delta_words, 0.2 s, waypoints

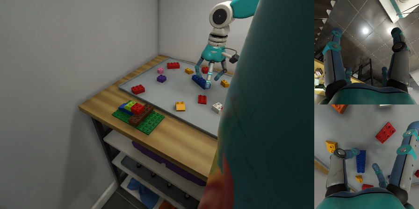R 203 302 532, 0 100 -1, -95 0 31, 46, tips 0 -29 123, 95 0 110, 0 30 123, -95 0 110. L -295 189 -511, 0 100 0, 53 0 85, 126, tips 0 73 123, 73 0 123, 0 -73 123, -73 0 123. Base. Head -58 40. Camera 374, 0 64 77, 100 0 0

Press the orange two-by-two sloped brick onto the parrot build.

R right 0 tipaway 0 open 1t500500500i501500499m500499500r499500499 L right 1 B448500500
